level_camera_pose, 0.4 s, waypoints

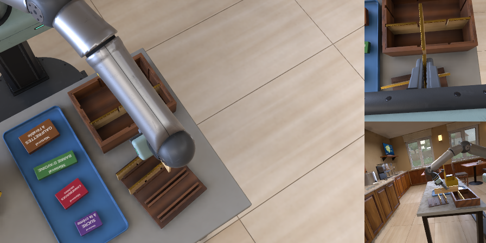R -42 1014 370, -31 83 46, 83 0 56, 4. Camera 1148, 4 93 36, 100 -5 0
R490753343469583546583500556004

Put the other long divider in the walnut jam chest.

R483753353452583528551500586000
